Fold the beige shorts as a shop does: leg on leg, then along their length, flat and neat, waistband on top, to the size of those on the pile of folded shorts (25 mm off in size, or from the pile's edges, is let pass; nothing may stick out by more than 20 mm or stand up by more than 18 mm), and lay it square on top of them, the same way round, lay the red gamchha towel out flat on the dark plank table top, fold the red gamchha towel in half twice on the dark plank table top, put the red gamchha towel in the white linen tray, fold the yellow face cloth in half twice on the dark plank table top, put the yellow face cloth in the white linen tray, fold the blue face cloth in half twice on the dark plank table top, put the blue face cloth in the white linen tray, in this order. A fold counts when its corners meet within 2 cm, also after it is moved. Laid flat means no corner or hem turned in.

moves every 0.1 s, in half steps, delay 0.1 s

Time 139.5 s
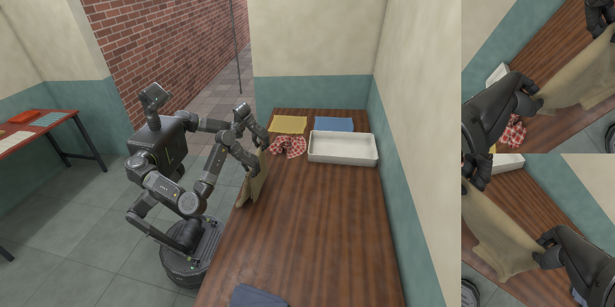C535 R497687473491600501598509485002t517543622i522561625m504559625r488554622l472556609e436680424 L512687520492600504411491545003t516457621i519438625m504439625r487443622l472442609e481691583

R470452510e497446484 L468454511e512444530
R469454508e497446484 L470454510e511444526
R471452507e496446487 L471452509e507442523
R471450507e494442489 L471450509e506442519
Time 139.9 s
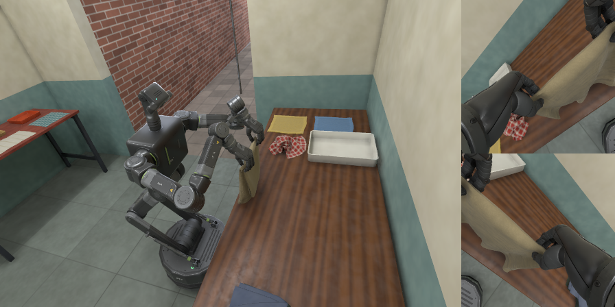C535 R491679475491600501598509485002t517543622i522561625m504559625r488554622l472556609e436669420 L506679522492600505411491545003t516457621i519438625m504439625r487443622l472442609e484680589

R475454508e493446492 L475454508e503448516
R478464505e494458494 L479464507e502460512
R486476502e494474496 L486476502e502474506
R492488501 L494488500
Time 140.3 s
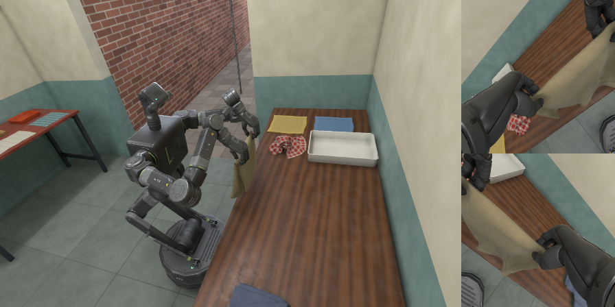C535 R486671476491600501598509485002t517543622i522561625m504559625r488554622l472556609e435659419 L502671524492600504411491545003t516457621i519438625m504439625r487443622l472442609e485670593

hold
hold
R498496501
hold
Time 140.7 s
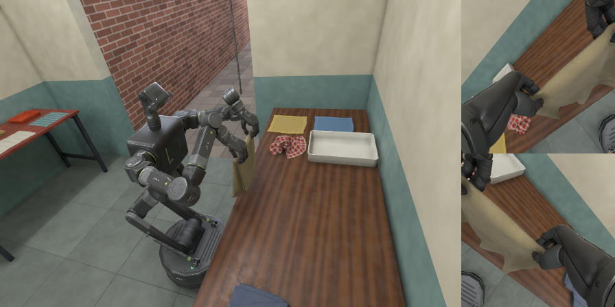C535 R486669476491600501598510485002t517543622i522561625m504559625r488554622l472556609e434658418 L501669524492600504411491545003t516457621i519438625m504439625r487443622l472442609e485669593

hold
hold
hold
hold
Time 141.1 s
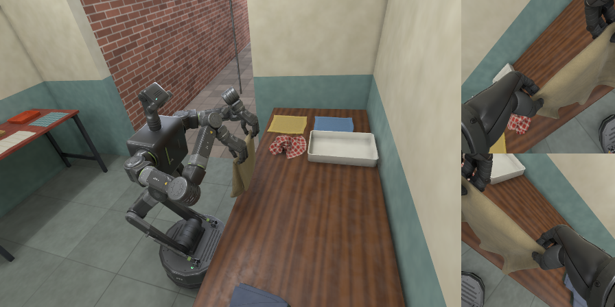C535 R486669477491600501598509485002t517543622i522561625m504559625r488554622l472556609e434658418 L501669524492600504411491545003t516457621i519438625m504439625r487443622l472442609e485669593

hold
B501498500
B501494500
B500487500
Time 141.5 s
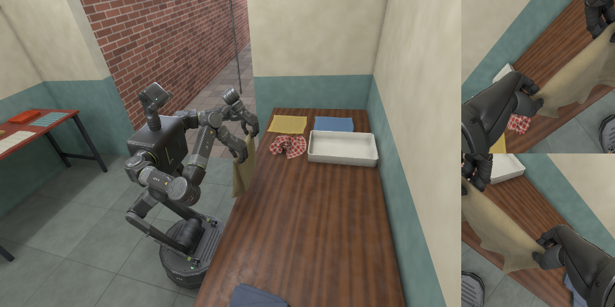C535 R486669477491600501598509485002t517543622i522561625m504559625r488554622l472556609e434658418 L501669524492600504411491545003t516457621i519438625m504439625r487443622l472442609e485669593

B500481500
B500474500
B500468500
B500462500
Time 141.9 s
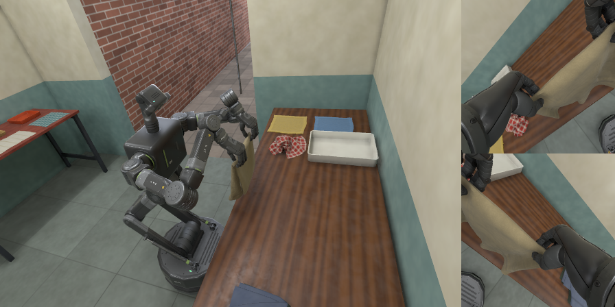C535 R483669469491600501598509485002t517543622i522561625m504559625r488554622l472556609e432658411 L499669517492600504411491545003t516457621i519438625m504439625r487443622l472442609e483669585

B501458500
B501452500
B501447500
B501443500
